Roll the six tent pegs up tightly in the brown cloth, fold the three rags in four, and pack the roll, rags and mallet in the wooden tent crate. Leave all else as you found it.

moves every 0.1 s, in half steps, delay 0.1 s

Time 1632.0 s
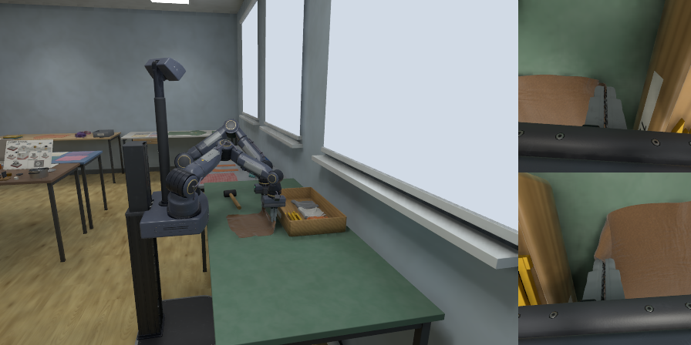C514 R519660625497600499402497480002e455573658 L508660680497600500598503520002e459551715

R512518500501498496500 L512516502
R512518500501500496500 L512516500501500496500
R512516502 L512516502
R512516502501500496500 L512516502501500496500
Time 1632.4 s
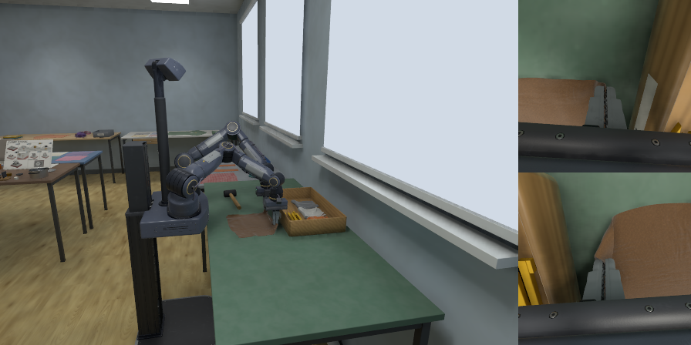C514 R522664626499600500402499480002e457575657 L510664681499600500598501520002e461554714

R510518500501500494500e508522501 L510518502501500496500
R508518499501500494500e504518503 L508518499501500494500
R506514499 L506514499
R502506500500500498500
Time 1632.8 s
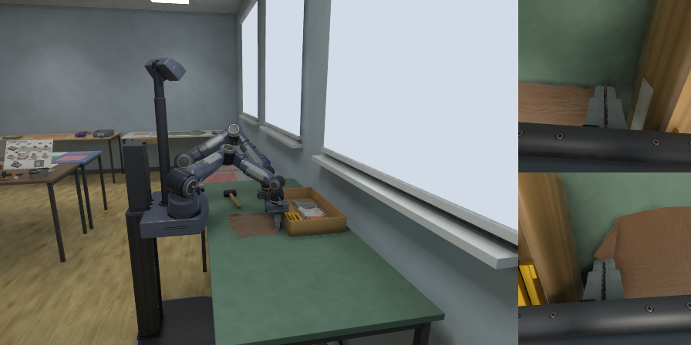C514 R524668626502600500402502480002e458579657 L513668681502600500598498520002e463556713

R500502500500500498500
hold
hold
R498498498500500500512 L498506500502500498513
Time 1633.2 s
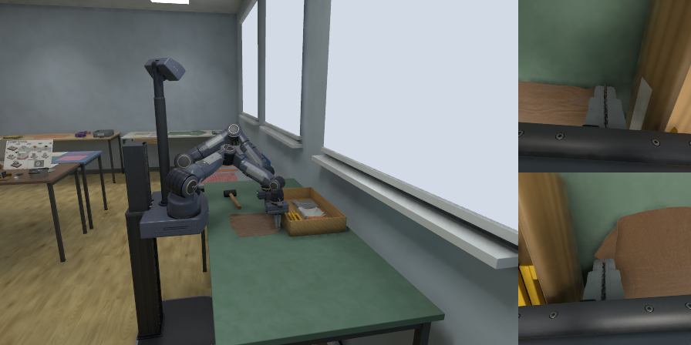C514 R525668626503600500402503480002e458579657 L513668681503600500598497520002e463556713

L498504500
R498496498500500500522 L498502500500500500522
R498494500 L498498500
hold
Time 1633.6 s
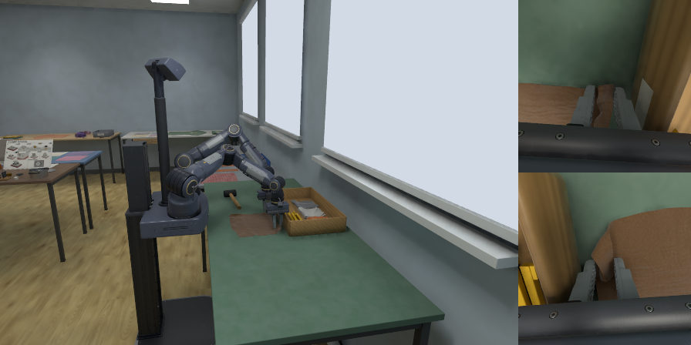C514 R525668626503600500402503480024e458579657 L513669681503600501598497520024e464556713

hold
R498496500 L498494498
R498486500 L498484500
R498474498 L498474500
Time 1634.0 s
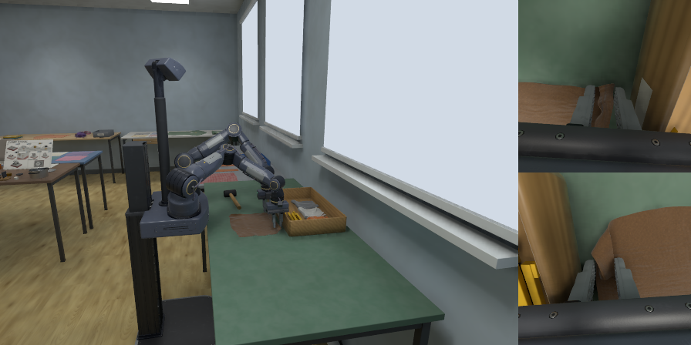C514 R525667626503600500402503480024e458579657 L513668681503600501598497520024e463556713

R496468497 L498468500
R498468498 L496468497
R498466498 L498466498
R498470500 L496470497
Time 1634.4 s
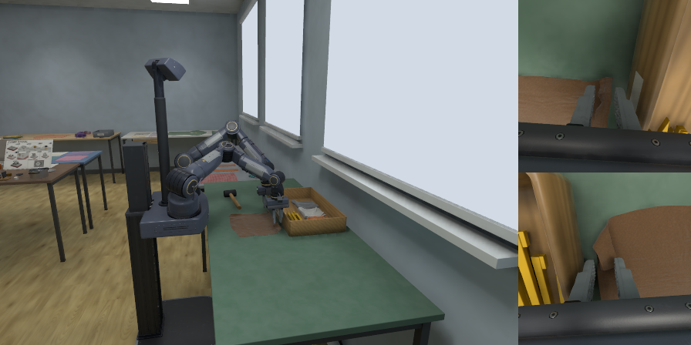C514 R525661626503600500402503480024e456575657 L513661681503600501598497520024e461552713

R496480499 L498480498
hold
hold
L498500500
R500496500500500500506 L496496501
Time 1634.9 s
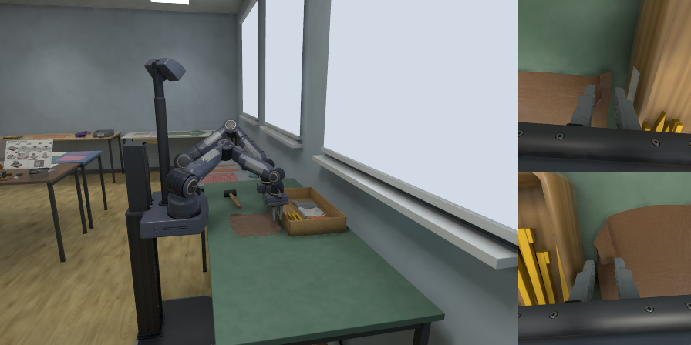C514 R524658626503600500402503480024e455573657 L513658681503600501598497520024e459550714

R504480503 L487480504494502501500
R509462508500500498511 L479462506488502500496
R510452512e494488499 L476454510486500499500
R510452514500500498515 L472454509486500501500
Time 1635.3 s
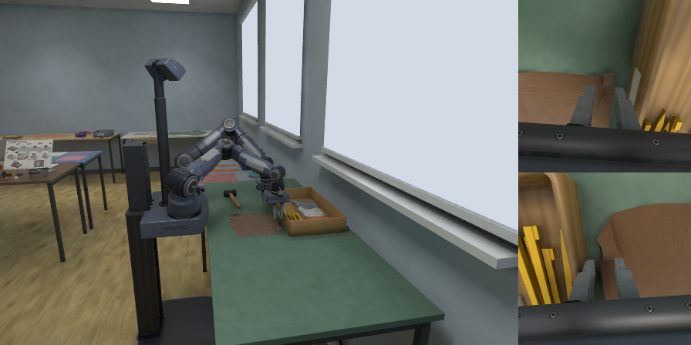C514 R525654627503600500402503480026e455571657 L511654682503600496598498520024e456548717

R514454515503500496500 L464464508486500501500
R516456515503500496507 L458470507486500499500
R523468520501500496500 L455474504486500497500
R530478526501500496506 L453474504487500496500
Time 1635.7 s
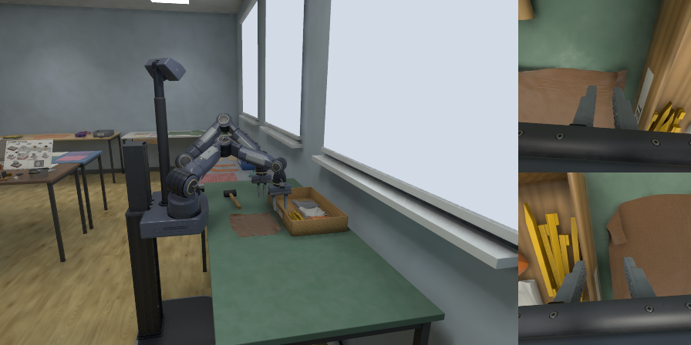C514 R528644630505600501402505480048e454567656 L504646684503599486598500520020e447543725

R535484529501500496500 L453474504486500497500
R535484529501500496507 L455476504486500497500
R535486529501500496500 L453478504486500497500
R536488527501500496504 L451480501486500497500
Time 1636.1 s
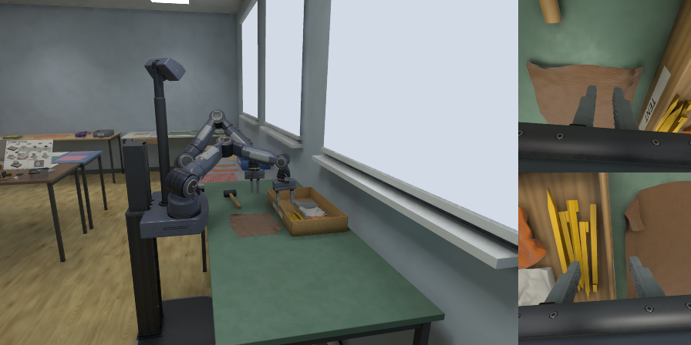C514 R536640637508600501402508480061e456568655 L494641685505597476598500520020e436538731

R536500525 L450486497488500498500
R536510525502500498505 L448494495488500498500
R538516523 L447498492488500498500
R535514521 L450500493488500498500
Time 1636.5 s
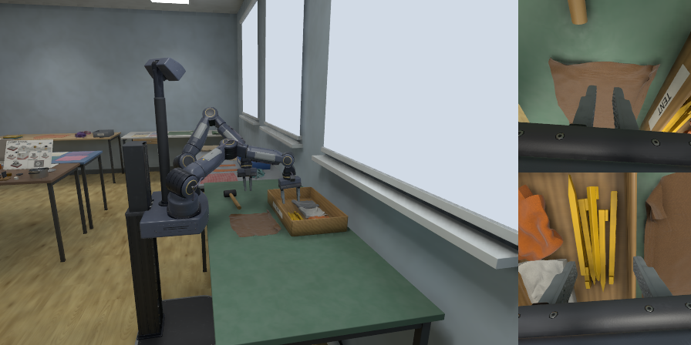C514 R544640643509600502402509480070e461571653 L484638685507594467598499520020e425535735

R522508512 L469500494
R506502503
L496498497
hold
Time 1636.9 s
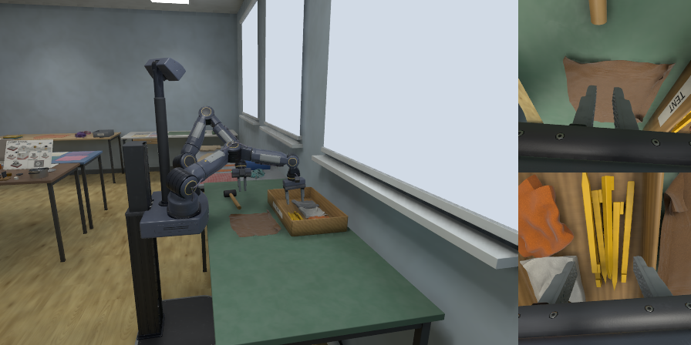C514 R549642646509600502402510480070e466574650 L477638685508592462598499520020e420534736

hold
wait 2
R499496496
hold
hold
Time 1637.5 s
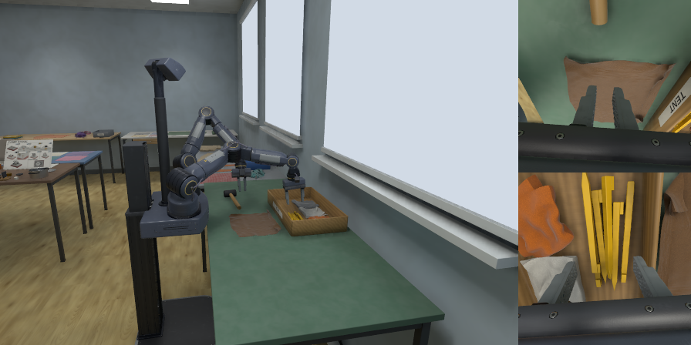C514 R549642646510600502403510480070e466574650 L477638685508592462598500520020e420534736

R498500498
hold
R502508498500500502494
R507520497499502504500
R511532498499502506489
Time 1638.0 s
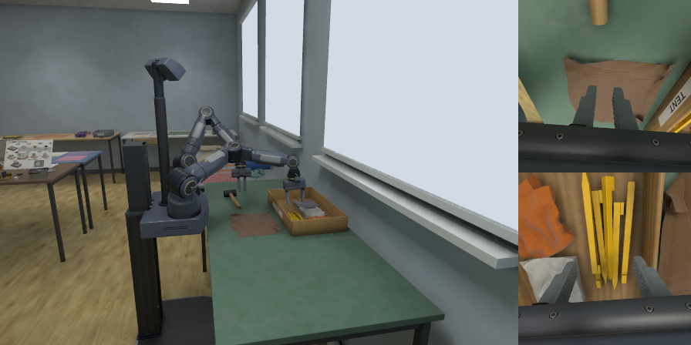C514 R549643646509600502402509480070e466574650 L477638685508592462598500520020e420534736

R511534498499502508500
R511534498499502508483
R513534498499502508500
R511534498499502506500
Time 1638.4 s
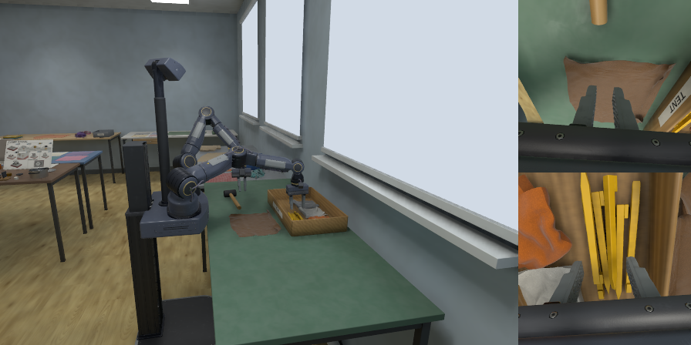C514 R552651646503600500402503482053e472580647 L477638685508592462598500520020e420534736

R505538497499502504500
R500536498500500502497
R500536498
R498528500
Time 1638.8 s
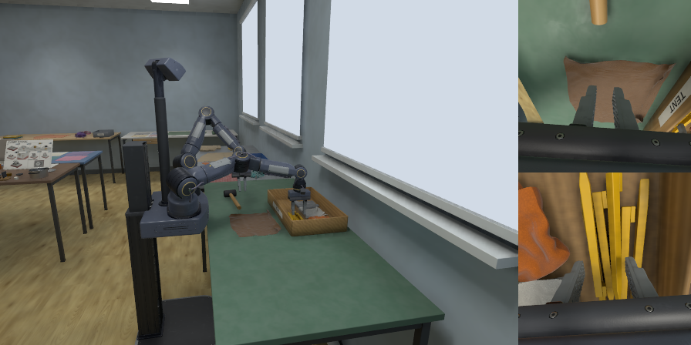C514 R554659646500600499402500482050e476586644 L477638685508592462598500520020e420534736

R498514498
hold
R498498498
hold
R498500498
R498502498
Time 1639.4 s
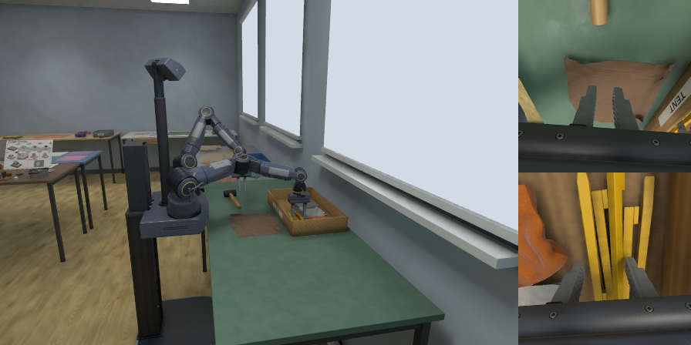C514 R554662646500600500402500482050e477588644 L477638685508592462598500520020e420534736

R498506498
R496506497
R496508497
R498506500
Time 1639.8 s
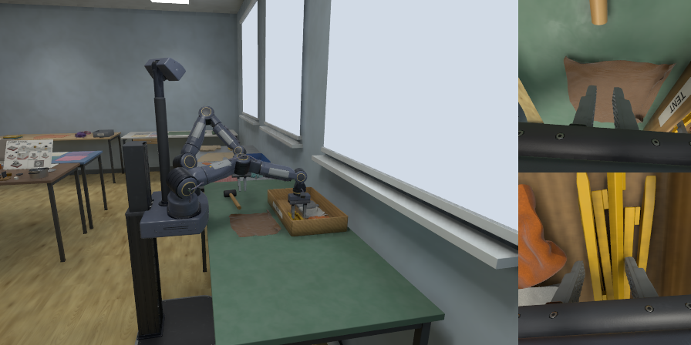C514 R554663646500600499402500482050e477589644 L477638685508592462598500520020e420534736

R498506498
R498506498502502498500
R498506498
R498506500
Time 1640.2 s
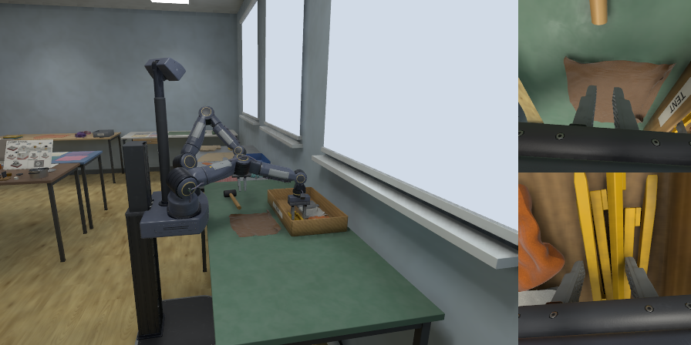C514 R554665646500600500401500483050e477589644 L477638685508592462598500520020e420534736

hold
R498502498
R498498498
hold
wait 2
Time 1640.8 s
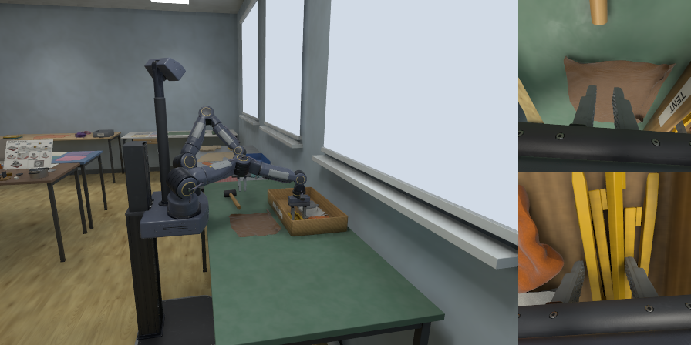C514 R554666646500600500401501483050e477590644 L477638685508592462598500520020e420534736

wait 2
R494498497
R489498496
R487498496
R489498496
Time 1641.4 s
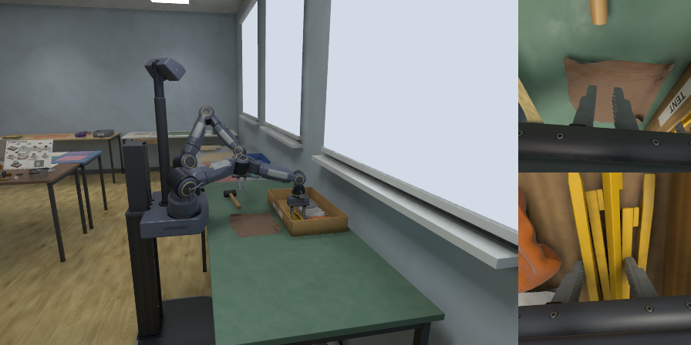C514 R552666645501600500401501483050e476589645 L477638685508592462598500520020e420534736

R489498496
R490498498
R491500496
hold
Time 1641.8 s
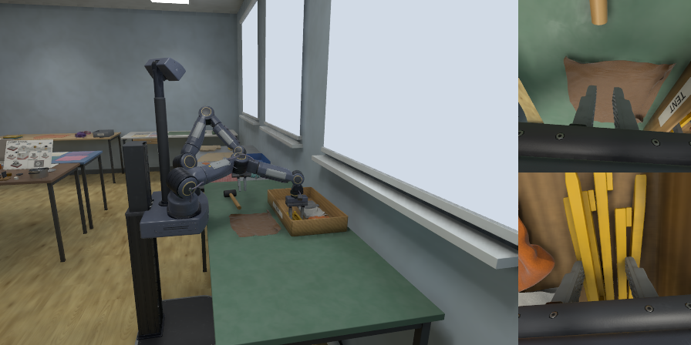C514 R550666645501600500401501483050e474588646 L477638685508592462598500520020e420534736

R496498497
hold
hold
R498494498
R498490498
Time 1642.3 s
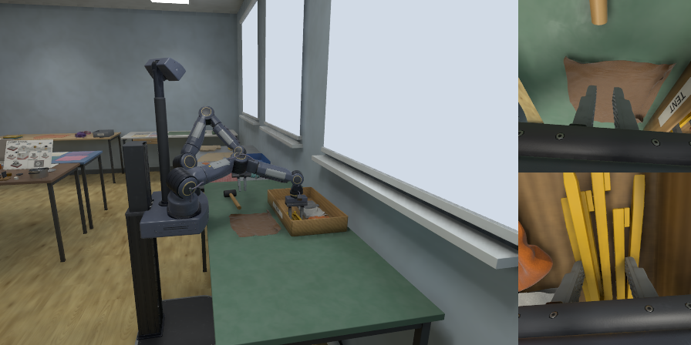C514 R550666645501600500401501483050e473588647 L477638685508592462598500520020e420534736

R504490499
R510494500
R514498501
R514498501
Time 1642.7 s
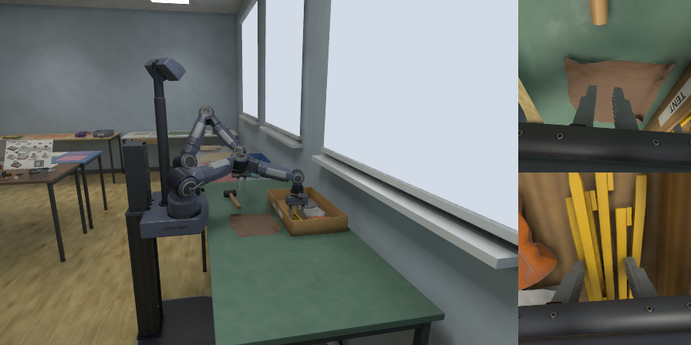C514 R551664645501600500401501483050e474588646 L477638685508592462598500520020e420534736

hold
hold
R498500500500500500500
hold
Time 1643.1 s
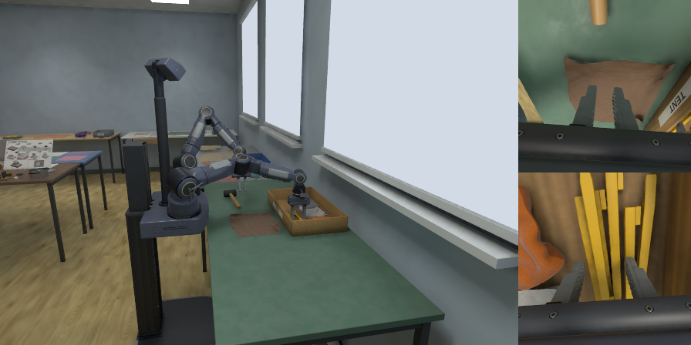C514 R553664646500600500401501483050e476589644 L477638685508592462598500520020e420534736

hold
R499500496
R499504496
R498508498
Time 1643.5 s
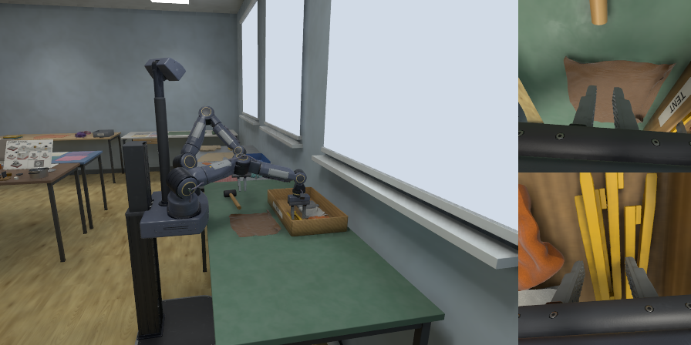C514 R553665646500600500401500483050e476589644 L477638685508592462598500520020e420534736

R498506498500498500500
R498502498
hold
hold
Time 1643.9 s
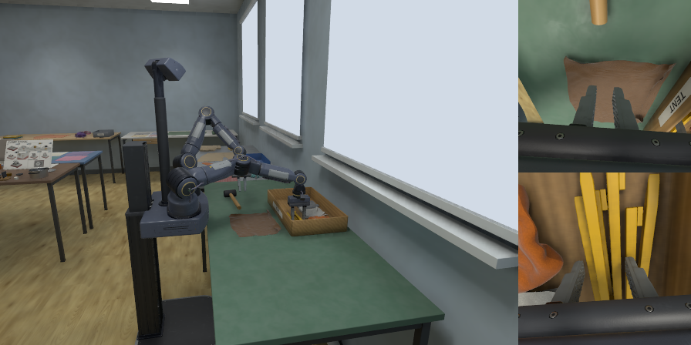C514 R553666646500600500402500482050e477590644 L477638685508592462598500520020e420534736

R496500497500500500503
R496500497500500500506
R494500497
R494500497500500500509
R494500497
hold
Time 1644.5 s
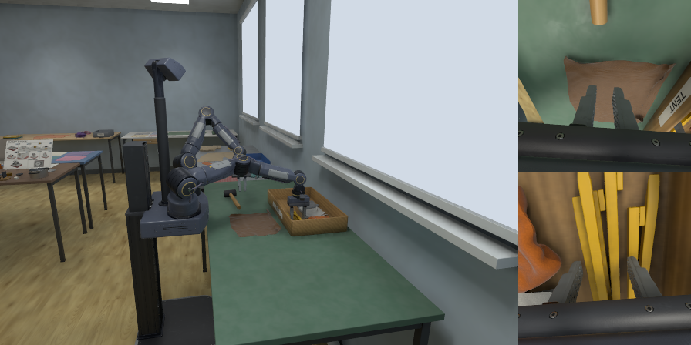C514 R553666645500600500402500482059e476589644 L477638685508592462598500520020e420534736

R496500497
hold
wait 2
R498496500
R500492500500502498497
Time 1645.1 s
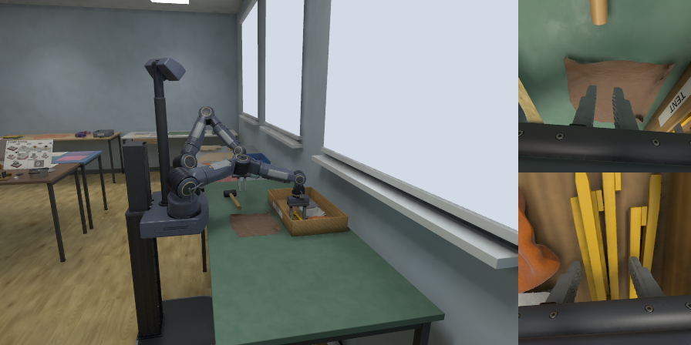C514 R552666645500600500402500482059e476589645 L477638685508592462598500520020e420534736

R502492500
R504494499500500500493
R506496499
R506498499
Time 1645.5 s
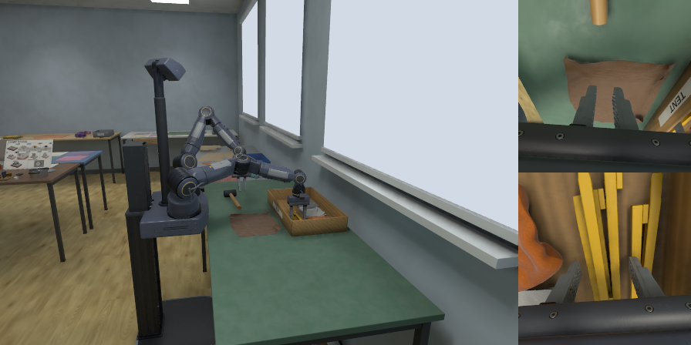C514 R553665646500600500401500483054e476589644 L477638685508592462598500520020e420534736

R504498501
hold
R498498498
hold
hold
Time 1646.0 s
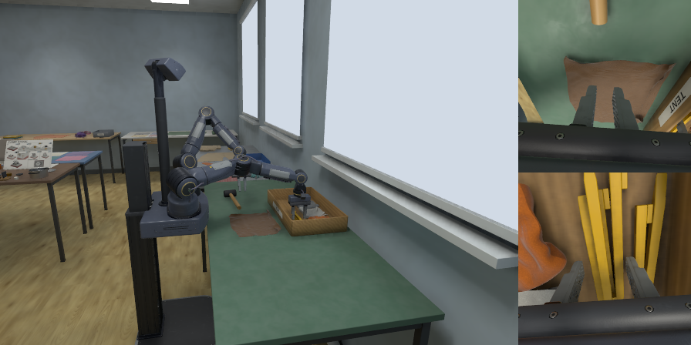C514 R554665646500600500401500483052e477590643 L477638685508592462598500520020e420534736

hold
R498500498
R498504498
R498506498
R498508500
R498506500502500498500
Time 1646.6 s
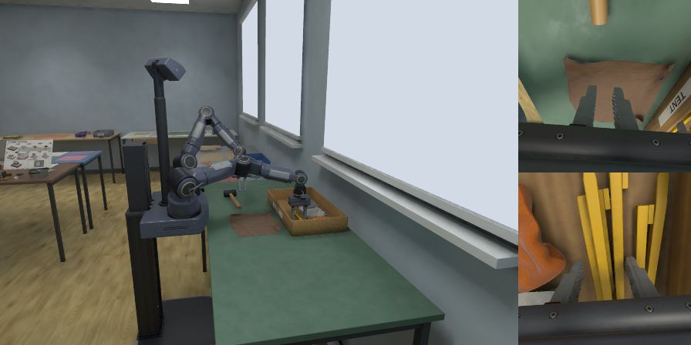C514 R554666646500600500402500483052e477590643 L477638685508592462598500520020e420534736

R498506498
R498506498
R498508498
R498506498
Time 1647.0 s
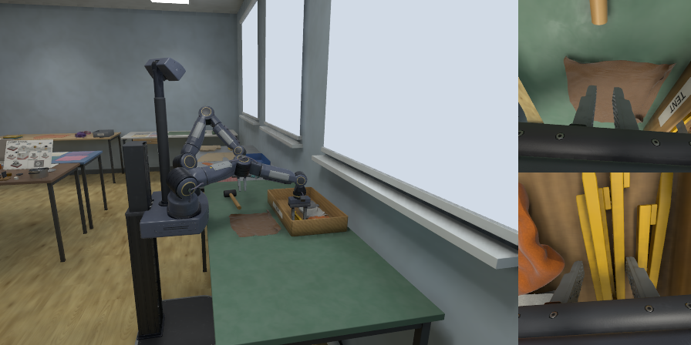C514 R554668646501600501402501483052e477591643 L477638685508592462598500520020e420534736

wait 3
R498498498500500500496
hold
R498498498500500500494
hold
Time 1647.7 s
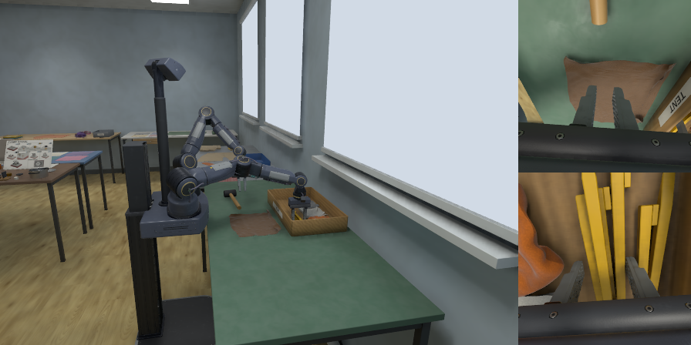C514 R554668646500600501402501483052e478591643 L477638685508592462598500520020e420534736

R496498497
hold
R498498498500500500494
R498498498
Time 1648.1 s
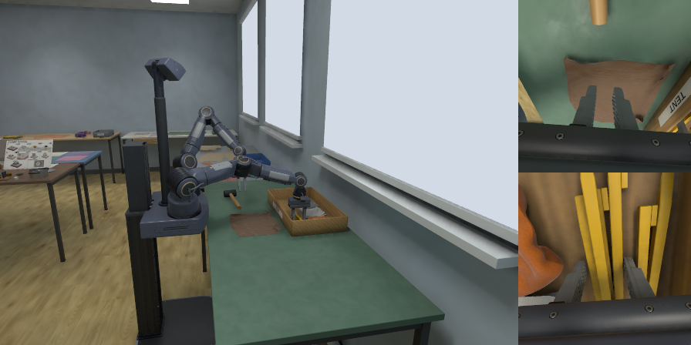C514 R554668646500600500402500483046e477591643 L477638685508592462598500520020e420534736

hold
hold
R496500499500500500496
hold
hold
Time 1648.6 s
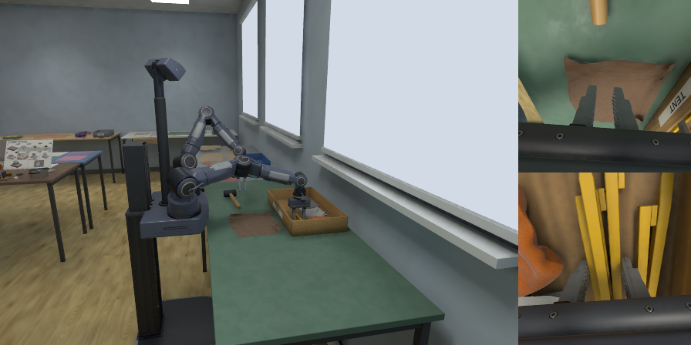C514 R554668646500600500401500483039e477591643 L477638685508592462598500520020e420534736

R498500498500500500493
R496500497
hold
hold
R498500498500500500504
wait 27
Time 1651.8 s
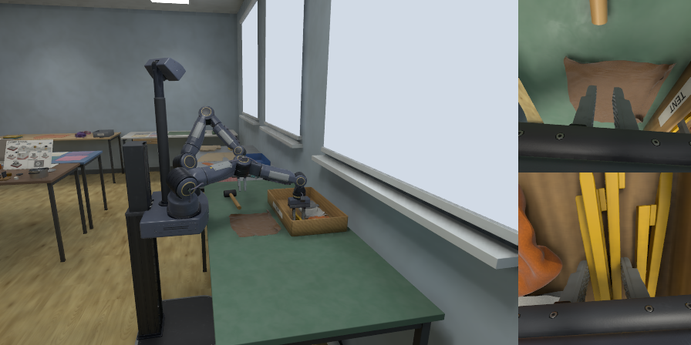C514 R554668646500600500402500483038e477591643 L477638685508592462598500520020e420534736

hold
hold
hold
hold
hold
hold
hold
hold
hold
hold
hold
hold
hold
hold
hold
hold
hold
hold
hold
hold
R496500497
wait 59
R498494498
R498490498
R498486498
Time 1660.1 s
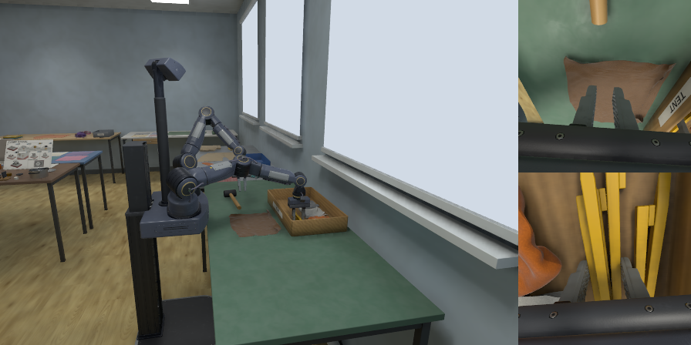C514 R554668646500600500401500483038e477591644 L477638685508592462598500520020e420534736

R496484497
R498484498
R498486500
R498486498
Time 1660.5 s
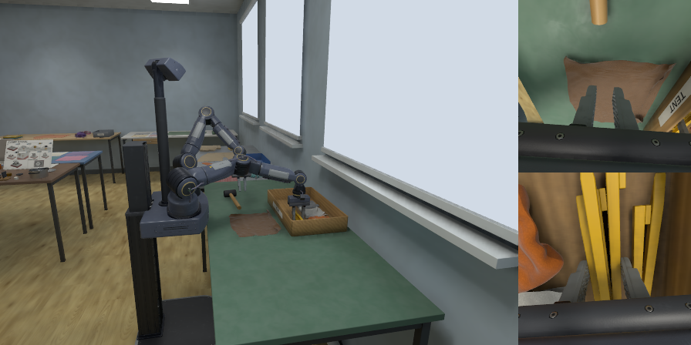C514 R553665646500600500401500483038e477589644 L477638685508592462598500520020e420534736

R498486498
R498490498
hold
hold
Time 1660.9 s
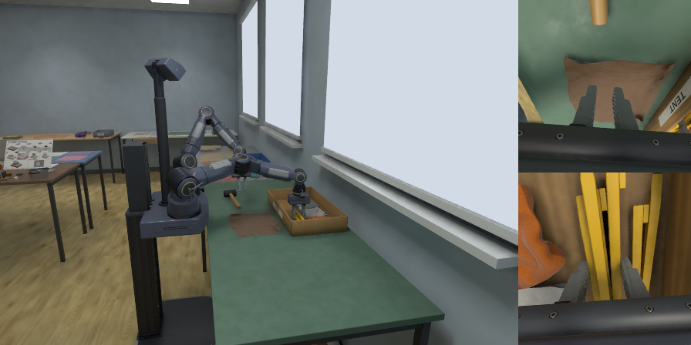C514 R553663646500600500401500483038e476588644 L477638685508592462598500520020e420534736

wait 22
R496482497
R494464499
R492456499
R490458498
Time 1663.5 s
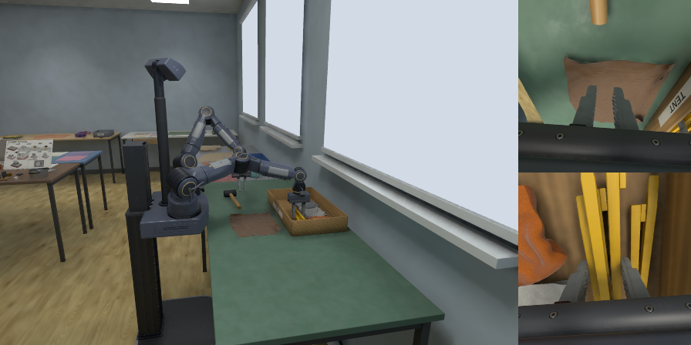C514 R553660646500600500402500483038e476586644 L477638685508592462598500520020e420534736

R486460499
R480462496
R474464495
R472468495500498500500
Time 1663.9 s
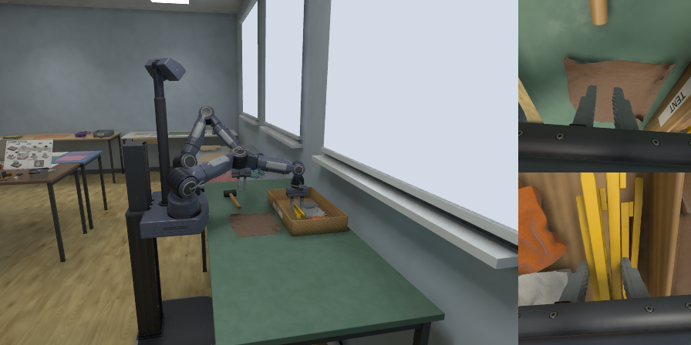C514 R551652646500600500401500483038e473581646 L477638685508592462598500520020e420534736

R470472497
R467476494
R463486493
R461492493
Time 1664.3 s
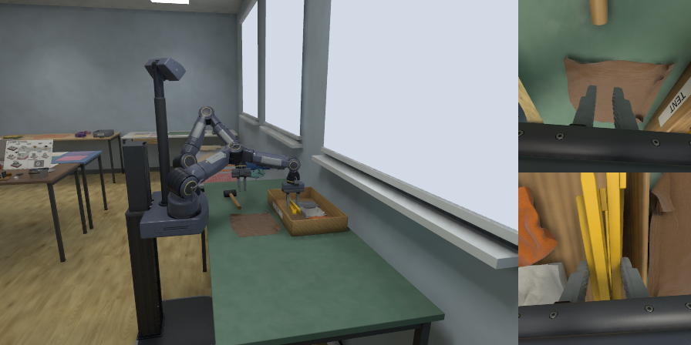C514 R544646645500600500402501482038e467575650 L477638685508592462598500520020e420534736

R459496492
R459498492
R459498492
R457498492
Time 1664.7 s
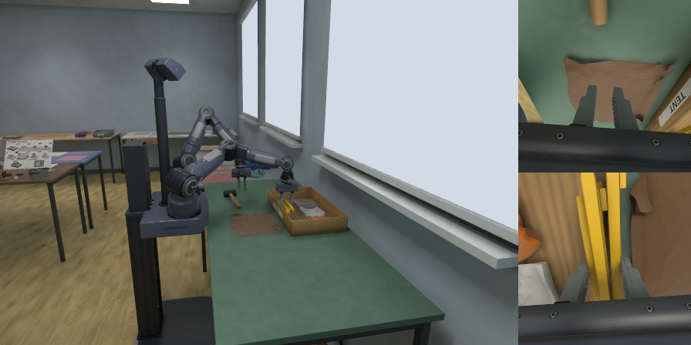C514 R536646644501600500402501482038e459572654 L477638685508592462598500520020e420534736

R457496492e470494517
R459496492e471496515
R459500492e471494513
R459504492e474494511
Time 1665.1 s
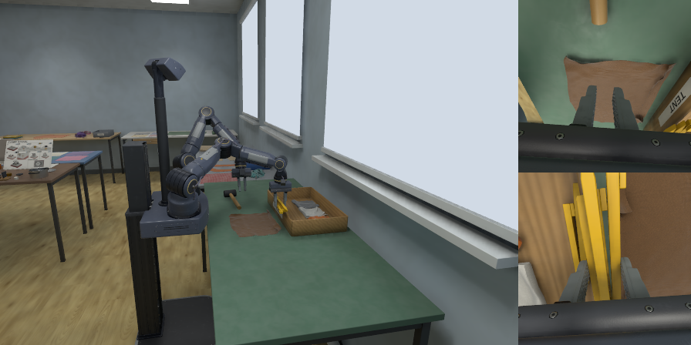C514 R528645643500600500402501482038e452570658 L477638685508592462598500520020e420534736

R461506493e474496511
R461512493500498502500e475500512
R461514493e474500511
R463512493e474498509
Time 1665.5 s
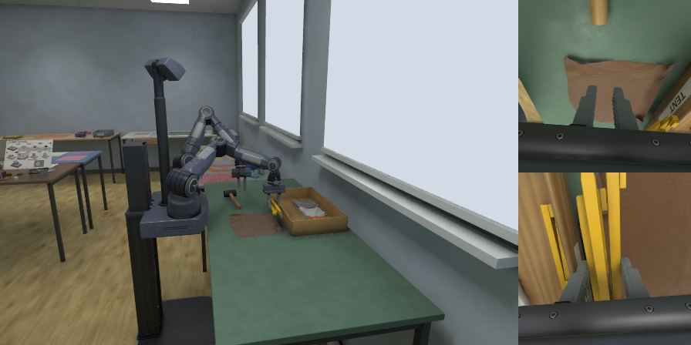C514 R519647642500600500402500481038e446569661 L477638685508592462598500520020e420534736

R461512493e474500509
R461512493
R461514493
R463514493
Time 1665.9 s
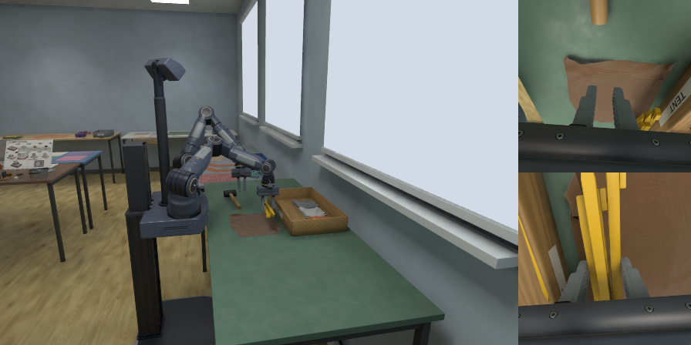C514 R511651641500600500402500481038e440568663 L477638685508592462598500520020e420534736

R463514493
R465516494500498500500
R465520494
R467524492
